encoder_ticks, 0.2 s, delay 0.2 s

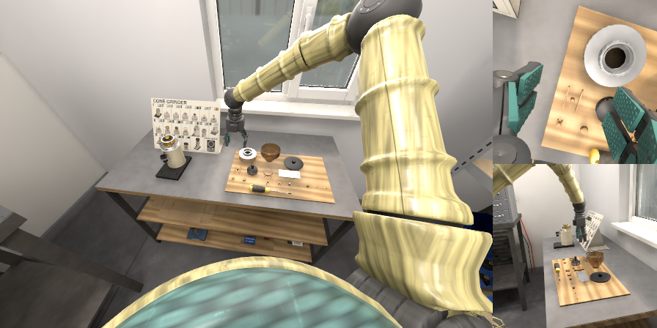R joints 128 21 33 94 -49 -54 63, 805 -148 147, 1 1 -100, -39 -92 -1, 77. Torso joints 615. Camera 129 -22 666, 69 -18 -70, -26 -97 0
3500,2289,2422,3115,1491,1435,2769,77,615

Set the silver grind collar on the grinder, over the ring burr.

3466,2329,2393,3091,1465,1453,2723,77,614
